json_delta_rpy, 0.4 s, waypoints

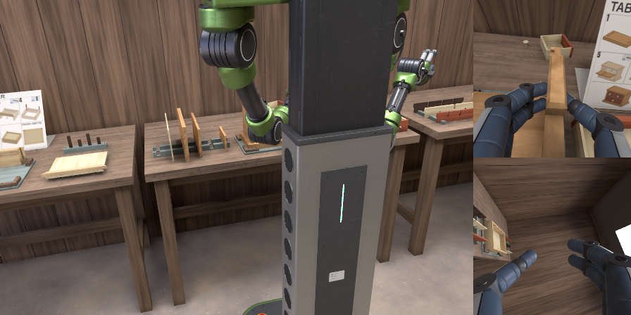R 391 -664 1181, 56 -79 25, -14 21 97, 40, tips 0 -29 145, 12 28 146, -12 28 147. L 677 -223 998, 86 0 -51, 0 -100 0, 9, tips 0 15 145, 12 -12 145, -12 -12 146. Base. Camera -927 416 1489, 89 -18 -41, -22 -97 -5

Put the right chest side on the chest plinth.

{"right": {"position": {"x": -0.1, "y": 0.1, "z": 0.1}, "thumb": {"thumb_x": 0.0, "thumb_y": 0.1, "thumb_z": 0.0}, "index": {"index_x": 0.0, "index_y": 0.1, "index_z": -0.1}, "middle": {"middle_x": 0.0, "middle_y": -0.2, "middle_z": 0.0}}, "left": {"position": {"x": 0.5, "y": 0.2, "z": -19.3}, "rotation": {"roll": -0.4, "pitch": 0.6, "yaw": -0.4}, "grip": 0.00, "thumb": {"thumb_x": 0.0, "thumb_y": -26.1, "thumb_z": -13.8}, "index": {"index_x": 0.0, "index_y": 24.9, "index_z": -13.3}, "middle": {"middle_x": 0.0, "middle_y": 25.2, "middle_z": -13.5}}, "base": {"forward": 0.0, "left": 0.1, "turn_left": 0.0}}
